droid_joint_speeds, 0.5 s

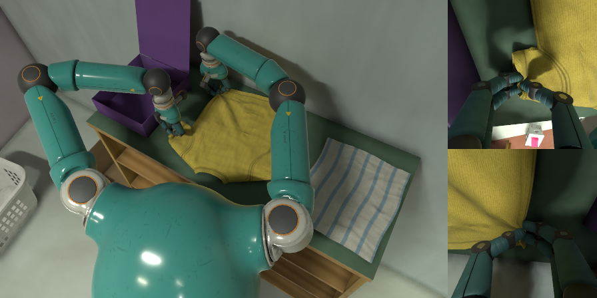R joints 130 28 -81 59 96 -92 -19, 607 36 865, 7 -3 -100, 19 98 -2, 0, tips 0 -5 139, 12 8 142, -12 7 142. L joints 135 73 -89 127 -75 79 -42, 418 139 863, 3 -2 -100, -54 -84 0, 0, tips 0 4 139, 12 -8 143, -12 -8 143. Torso joints 324. Base. Camera -194 -193 1758, 53 15 -83, 19 -98 -6

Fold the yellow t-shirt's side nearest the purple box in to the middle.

[-0.02, 0.02, 0.00, 0.03, -0.01, 0.01, 0.01, 1.00, 0.000, 0.000, 0.004, 0.000, 0.000, 0.002, 0.000, -0.002, 0.003, -0.01, -0.02, 0.00, 0.01, -0.01, -0.01, 0.02, 1.00, 0.000, 0.002, 0.002, 0.000, 0.001, 0.002, 0.000, 0.000, 0.002, 0.000, 0.000, 0.000, 0.000]
